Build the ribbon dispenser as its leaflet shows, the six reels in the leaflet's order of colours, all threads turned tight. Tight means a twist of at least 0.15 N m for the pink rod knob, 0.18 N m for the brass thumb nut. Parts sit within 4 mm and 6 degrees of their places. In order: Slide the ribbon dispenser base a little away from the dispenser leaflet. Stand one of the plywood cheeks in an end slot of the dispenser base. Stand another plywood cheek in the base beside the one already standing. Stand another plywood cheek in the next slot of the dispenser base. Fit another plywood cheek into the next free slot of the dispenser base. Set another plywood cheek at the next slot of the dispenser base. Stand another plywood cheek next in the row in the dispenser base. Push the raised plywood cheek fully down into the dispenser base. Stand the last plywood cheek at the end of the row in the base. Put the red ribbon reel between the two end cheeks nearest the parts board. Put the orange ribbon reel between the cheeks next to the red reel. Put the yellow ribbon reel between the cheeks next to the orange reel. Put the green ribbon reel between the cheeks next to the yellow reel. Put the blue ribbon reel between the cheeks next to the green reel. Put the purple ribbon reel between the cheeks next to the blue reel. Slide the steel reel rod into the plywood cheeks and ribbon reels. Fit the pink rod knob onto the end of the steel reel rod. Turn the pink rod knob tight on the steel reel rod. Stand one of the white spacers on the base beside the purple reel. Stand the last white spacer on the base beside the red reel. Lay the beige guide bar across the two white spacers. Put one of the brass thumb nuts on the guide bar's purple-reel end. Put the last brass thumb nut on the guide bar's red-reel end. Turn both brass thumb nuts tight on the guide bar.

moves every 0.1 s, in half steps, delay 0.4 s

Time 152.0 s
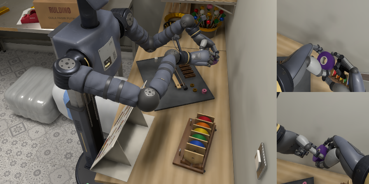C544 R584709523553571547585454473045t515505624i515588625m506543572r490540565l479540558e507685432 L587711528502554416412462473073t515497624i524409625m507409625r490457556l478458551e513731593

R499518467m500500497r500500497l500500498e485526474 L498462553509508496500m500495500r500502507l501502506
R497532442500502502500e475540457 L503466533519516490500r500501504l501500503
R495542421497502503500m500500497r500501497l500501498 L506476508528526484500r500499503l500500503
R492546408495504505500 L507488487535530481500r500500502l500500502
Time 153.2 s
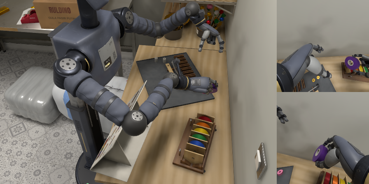C544 R579726487550579536586458472045t515506624i515586625m507545563r490541557l478541551e494691409 L589702534493584446401489497092t515506624i524400625m507400625r490459565l479460559e525714604

R456520384475516521500e455468453
R456522384475516521500e456466457
R458524386475516519500e459470464
R465536408480512516500
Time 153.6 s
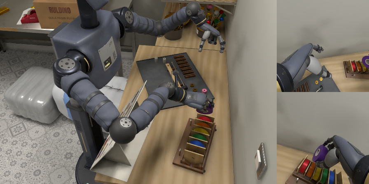C544 R570731461541590516589466469045t515506624i515586625m506545562r490543556l478541551e485684395 L589702534492587451400492502092t515506624i524400625m507400625r490460566l479461560e527711604

R476548435485508513500
R487550464490506508500
R495540487
R498524498
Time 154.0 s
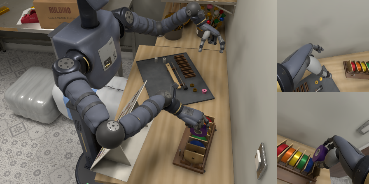C544 R561736435528596496589472464045t515506624i515586625m506545562r490543556l478541551e475678386 L589702534492587451400492502092t515506624i524400625m507400625r490460566l479461560e527712604

R500508500
hold
hold
hold
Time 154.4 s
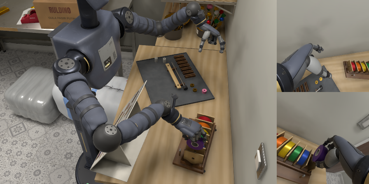C544 R558746429523597490589474462045t515506624i515586625m506545562r490543556l478541551e472681385 L589702534492587451400492501092t515506624i524400625m507400625r490460566l479461560e527712604

Rt502516499i500486499
hold
Li499500500m500501500
Lt500502500i497498500m499514499
Lt500504499i495496499m498542484
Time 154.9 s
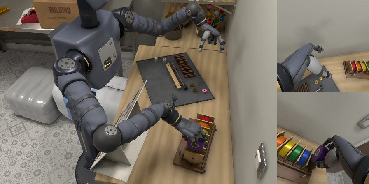C544 R558746429524597490589474462045t515506624i515586625m506545562r490543556l478541551e472681385 L589702534492587451400492501092t515506624i524400625m507400625r490460566l479461560e527712604

Lt500505499i493496499m499553460
Rt500515500i502485500 Li494497499m501539454
Lm501516465
Lm501503485
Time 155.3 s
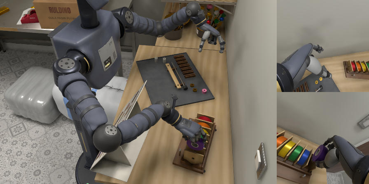C544 R558746429524597490589474462045t517506624i514587625m506545562r490543556l478541551e473681385 L589702534492587451400492501091t515507624i523399625m506403625r490460566l479461560e527712604

Lm500501495
hold
R500508500
R504522501t499515499
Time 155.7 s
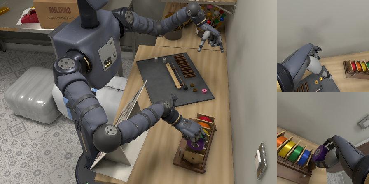C544 R558746429524597490589474462045t516506624i515587625m506545562r490543556l478541551e473681385 L589702534492587451400492501071t515512623i516395624m506456579r490460566l479461560e527712604

R504544501e508520510 L500506502502502498500t500492501i500508501
R502564498e506530512 L502520502507506495500t500489501i500512501
R500572500e503538513 L503542505517514489500t500487501i500512501
R500568500e503540515 L502564509528524484500t500488500i500506499
